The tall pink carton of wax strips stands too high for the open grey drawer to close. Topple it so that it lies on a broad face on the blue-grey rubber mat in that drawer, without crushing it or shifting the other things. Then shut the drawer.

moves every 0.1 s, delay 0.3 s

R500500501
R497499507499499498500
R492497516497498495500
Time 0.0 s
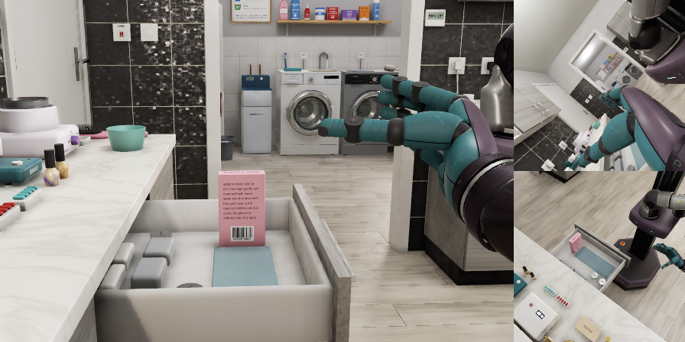C513 R523515366419484556558477578096t515488623i521606624m504606625r487607622l472604602e606473345

R486495530495496490500
R480494542492494486500e497461518
R476494552491492482500e492451525
R475495557490492481500e481442533
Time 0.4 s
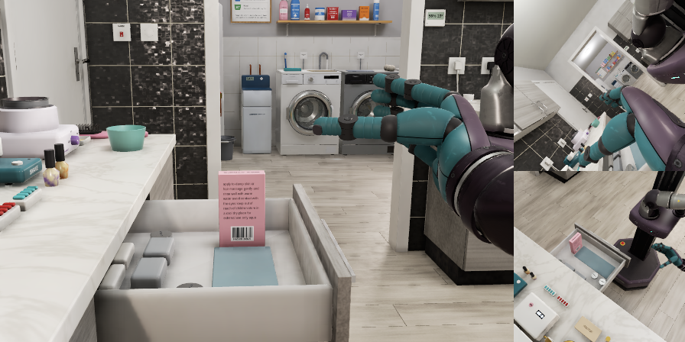C513 R520514371417490555555476580096t515488623i521606624m504606625r487607622l472604602e605469347

R475497560490492480500e476441539
R475498562490492480500e478445542
R477500564490491480500
R478502567490491480500
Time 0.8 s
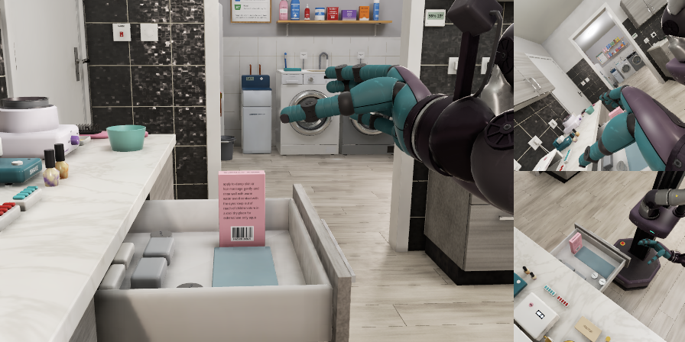C513 R511513389412514546542475587096t515488623i521606624m504606625r487607622l472604602e600451357

R480505569490492481500
R482508569490492481500e481465547
R485510569490492482500e482471545
R487512569491492482500e482476542
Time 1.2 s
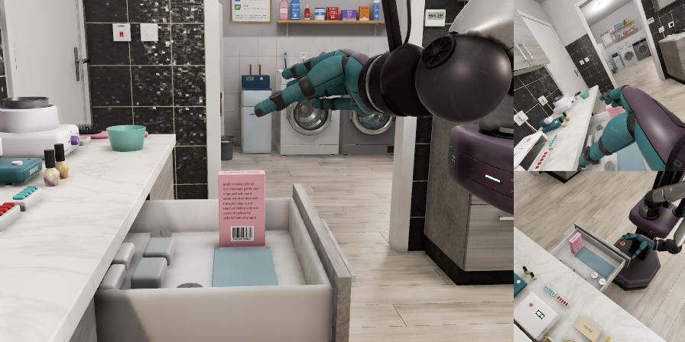C513 R503515411414539534527477594096t515488623i521606624m504606625r487607622l472604602e593434373

R490515570492493483500
R492517569492493484500
R495519569492494485500
R498521568493494486500
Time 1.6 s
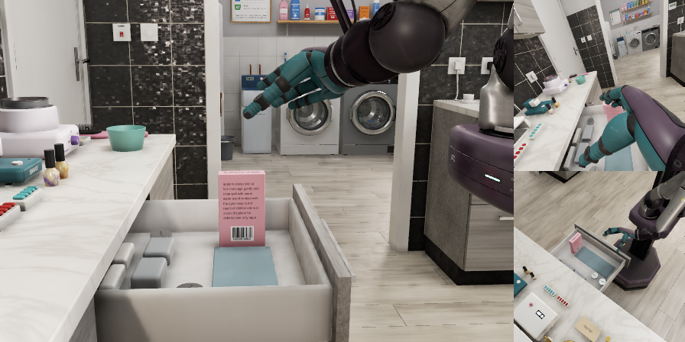C513 R497520434422559521513483598096t515488623i521606624m504606625r487607622l472604602e586426387

R501522564494495488500
R503522558495496489500
R505522553495497490500
R506521550496497492500
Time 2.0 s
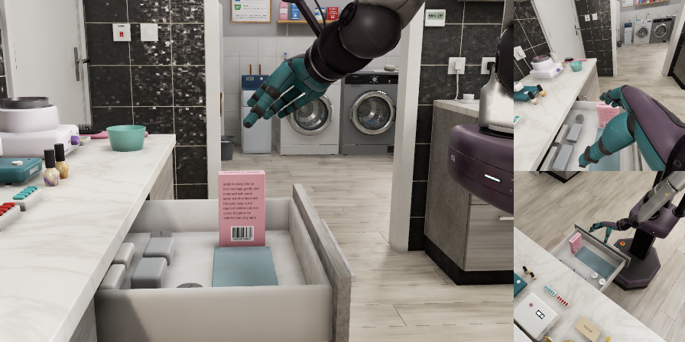C513 R496527456432573510503490599096t515488623i521606624m504606625r487607622l472604602e575424393

R507522548496497493500
R507522545496497493500
R507521542497498494500
R509520539498498495500
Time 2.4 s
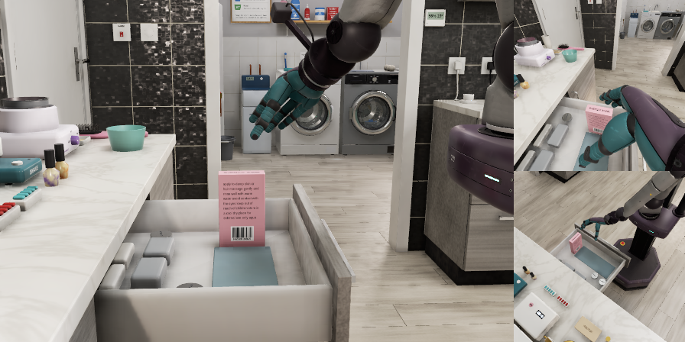C513 R497535473440580503498495600096t515488623i521606624m504606625r487607622l472604602e562424408

R509519536498498495500e486504548
R509518532498499496500e495503551
R507515527498499497500e501502548
R505509518e503502532
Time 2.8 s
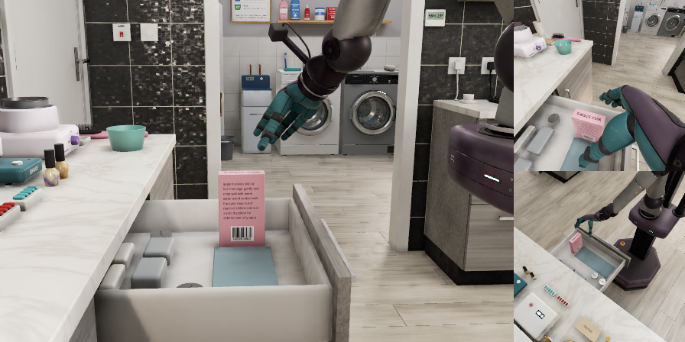C513 R499543487446584499495498600096t515488623i521606624m504606625r487607622l472604602e554425424

R503503509e503501516
Re501500505
hold
hold
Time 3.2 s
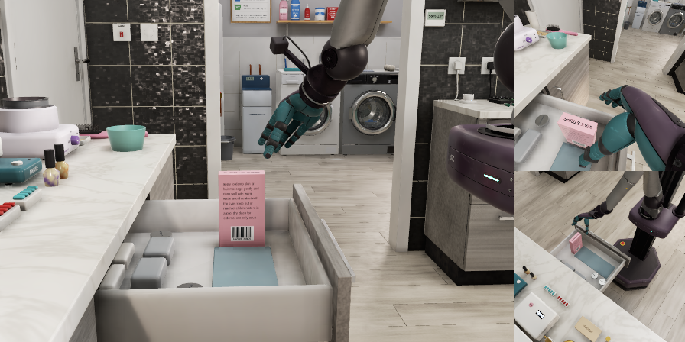C513 R501547494448585497494500600096t515488623i521606624m504606625r487607622l472604602e554426437

hold
hold
hold
R502499500
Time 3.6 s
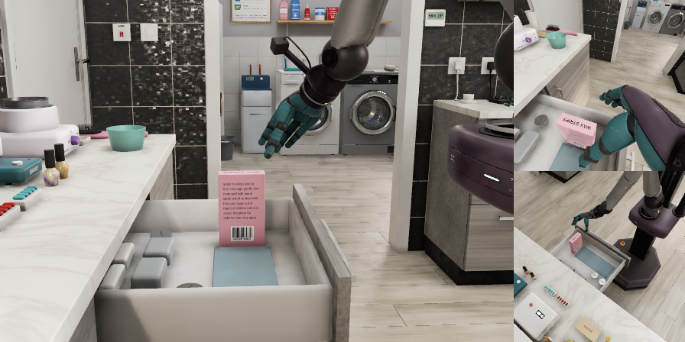C513 R501547494448585497494500600096t515488623i521606624m504606625r487607622l472604602e554426437

hold
hold
hold
hold
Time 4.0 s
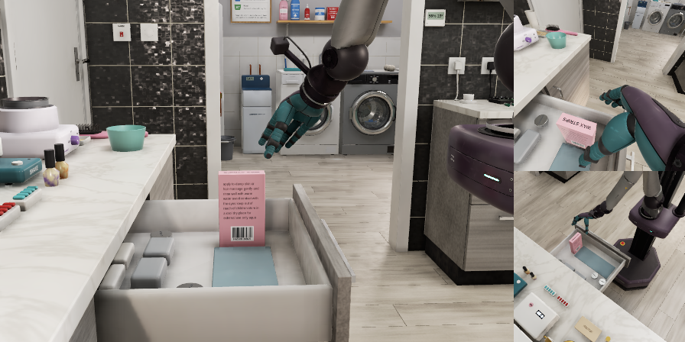C513 R501547494448585497494500600096t515488623i521606624m504606625r487607622l472604602e554426437

R494507499e492505506
R486516498e484511512
R476527498e473519519
R470534497500499500500e464526518
